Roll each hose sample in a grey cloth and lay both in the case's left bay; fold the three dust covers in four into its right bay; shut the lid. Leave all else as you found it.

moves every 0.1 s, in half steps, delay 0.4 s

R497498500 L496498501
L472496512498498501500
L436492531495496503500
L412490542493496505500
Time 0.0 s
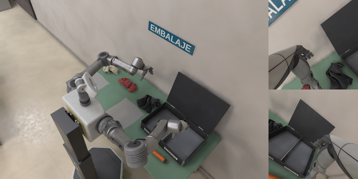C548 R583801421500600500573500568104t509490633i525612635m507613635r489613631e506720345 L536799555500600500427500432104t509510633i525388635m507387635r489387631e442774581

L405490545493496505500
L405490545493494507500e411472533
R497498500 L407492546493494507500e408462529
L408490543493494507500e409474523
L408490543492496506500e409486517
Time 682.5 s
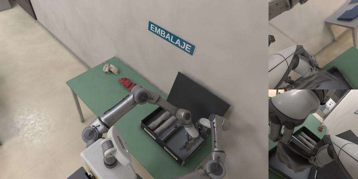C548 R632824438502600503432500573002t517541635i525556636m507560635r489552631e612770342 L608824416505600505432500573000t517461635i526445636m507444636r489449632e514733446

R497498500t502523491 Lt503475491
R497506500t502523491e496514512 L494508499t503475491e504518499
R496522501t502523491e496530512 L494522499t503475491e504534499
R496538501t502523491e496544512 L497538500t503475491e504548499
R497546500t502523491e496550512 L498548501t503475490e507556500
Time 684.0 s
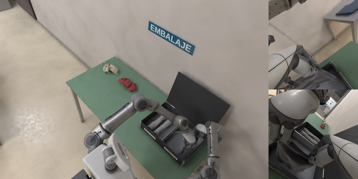C548 R632847438502600503432500573002t517541635i525556636m507560635r489552631e612792342 L608846416505600505432500573000t517461635i526445636m507444636r489449632e514755447

Rt502523491 Lt503475491
Rt502523491 Lt503475491
Rt502523491 Lt503475491
Rt502523491 Lt503475491
Rt502523491 Lt503475491
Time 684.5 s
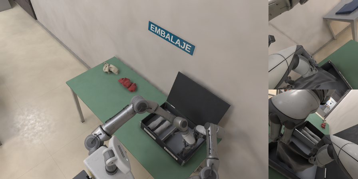C548 R632849438502600503432500573002t517541635i525556636m507560635r489552631e612795342 L608849416505600505432500573000t517461635i526445636m507444636r489449632e514758446

R501502494t502523491 L501504494t503475491
R509508489t502523491 L507510490t503475490
R514512485t502523491 L512514486t503475490
R514514485t502523491 L514514485t503475491
R504514492t502523491 L504516492t503475491
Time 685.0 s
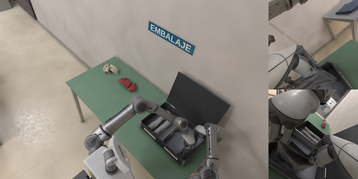C548 R632850438503600503432500573002t517541635i525556636m507560635r489552631e612795342 L609849415505600505432500573000t517461636i526445636m507444636r489449632e514759446

R491514504t502523491 L492516503t503475491
R484514512t502523491 L484516512t503475491
R485516513t502523491 L483516514t503475491
R483516517499500498500t502523491 L483516517497500500500t503475491
R476518522495500496500t502523491 L478516521496500498500t503475491
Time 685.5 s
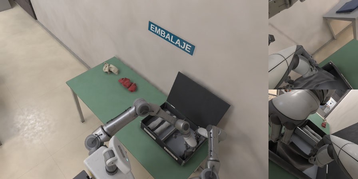C548 R635854435502600503432499573002t517541635i525556636m507560635r489552631e613798341 L611854413505600505432500573000t517461635i526445636m507444636r489449632e517763445

R471518525494500495500t502523491 L473518524495500496500t503475491
R472518527495500493500t502523491 L471518528494500495500t503475491
R472522527497500495500t502523491e489508537 L471526528494500495500t503475491
R471532525497500495500t502523491e488508535 L471534525495500496500t503475491
R471536525497500495500t502523491 L471538525495500496500t503475491
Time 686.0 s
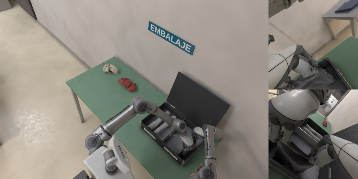C548 R630859441504600500432503573002t517541635i525556636m507560635r489552631e611800346 L606859418507600503432503573000t517461635i526445636m507444636r489449632e513766453

R472536527497500495500t503523491 L472538527497500495500t503475491
R472538527497500495500t503523491 L472540527497500495500t503475491
R472536527497500495500t503523491 L472538527495500496500t503475491
R473534524497500495500t503523491 L474536526495500496500t503475491
R475534520497500495500t503523491 L476534522496500498500t503475491
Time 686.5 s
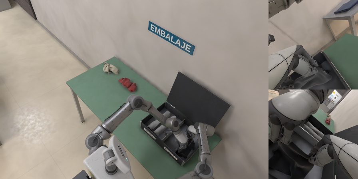C548 R623868448509600496432509573002t517541635i525556636m507560635r489552631e609802353 L600869426511599498432509573000t517461635i526445636m507444636r489449632e506776465

R478532518t503523491 L477532519496500498500t503475491
R478532518498500497500t503523491 L478532518496500498500t503475491
R479532519497500495500t503523491 L478532521498500497500t503475491
R478530521t503523491 L478532521498500497500t503475491
R478528518498500497500t503523491 L478530518495500496500t503475491
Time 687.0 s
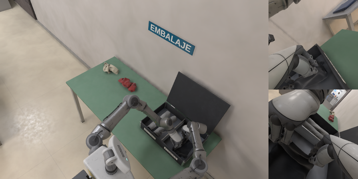C548 R617879455512599492433514572002t517541635i525556636m507560635r489552631e605807360 L593879432514599494433514573000t517461636i526445636m507444636r489449632e499787474

R483528514497500495500t503523491e474514533 L483528514t503475491
R485526513497500495500t503523491e474514536 L485528513498500497500t503475491
R484524512498500497500t503523491e474514533 L485528513498500497500t503475491
R487516506t503523491e481516525 L489518508498500497500t503475491
R494506502t502523491 L494506502t503475491
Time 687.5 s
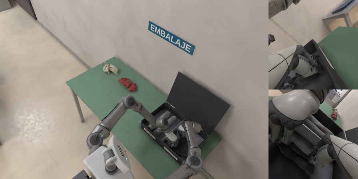C548 R612888460515598489433519572001t517541635i525556636m507560635r489552631e600812368 L589888438517598491433518572000t517461636i526445636m507444636r489449632e493797480

Rt502523491 Lt503475491
Rt503523492 Lt503475491
Rt503523492 Lt503475491
Rt502518493i498491496m500496498r500502500 Lt502479492i496511495m499506496r500498500
Rt500507497i500500498m500501499r500509500 Lt501491496i498500499m499498498r500491500
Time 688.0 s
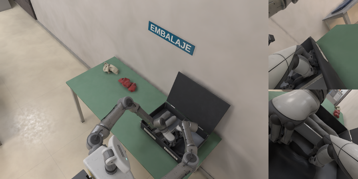C548 R610892462517598487433521572001t517541635i525556636m507560635r489552631e597814371 L587892440519598490434521572000t517461636i526445636m507444636r489449632e490803482

Rt499495499i500510500m500507500r500511500 Lt499503498i499491499m499490499r500486500
Rt499492500i500510500m500507500r500515501 Lt499506499i500486500m499489499r500489500
Rt498490500i500510499m500507500r500509500 Lt499508500i500489499m500490500r500491500
Rt499494500i500504499m500503500 Li500494500m500495501r500495500
Rt500499500i500501500m500501500 L499498498t500502500i500500499m500499500
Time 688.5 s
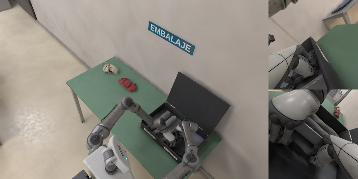C548 R610892462517598488433520572004t517541634i525560635m507562635r489559631e597814371 L587892440519598490434521572003t517460634i525441636m507440635r489441631e490802482

Li500501500m500501500
Rt500503500i500501500r500499500 Li500501500
R498498497499500498500t501508498i500498499m500498499r500496500 Li500499500
Rt501510497i500496498m500497499 Lt500496500i499501500r500503500
Rt500498500i500499500m500500501r500502500 Lt501492498i499503499m500502499r500505500
Ri500501501m500501501 Lt501488497i499506499m500503499r500504500
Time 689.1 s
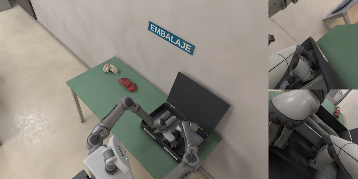C548 R610892462517598488433520572019t516533634i525568635m507568635r489568631e597814371 L587892440519598490434521572019t516467634i525432635m506432635r489432631e490803482

Lt500492498r500503500
Rr500501500 Lt499506502i501498501m500499501r500496500
R498496497t500498501i500501500m500501500r500501500 Lt498510502m500497501
R498482497501500502500t500498500i500502500m500502500r500502500 L497482500501498502500t498511502i501494501m500496501r500494500
R496460498503500505500t500498500 L497460500503498505500
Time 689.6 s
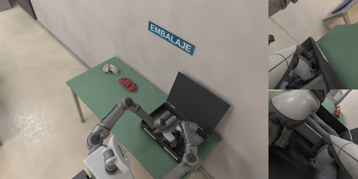C548 R610892462517598487434521572016t516535634i525567635m507568635r489568631e597814371 L587892440519598490434521572007t517458632i524436634m506434634r489436631e490803482

R494446499507500507500 L494448499507500507500t500502500
R494444499507500507500 L496444501507500507500
R498440497506500505500t499496500i500504500m500504500r500504500 L496440498507500507500t500503500i500497500m500497500r500497500
R497434495506500505500t499494500i500506500m500506500r500506500e510472486 L498434497507500507500t499506500i500494500m500494500r500494500
R497430492507500507500e511468487 L498430494506500505500m500494500r500494500
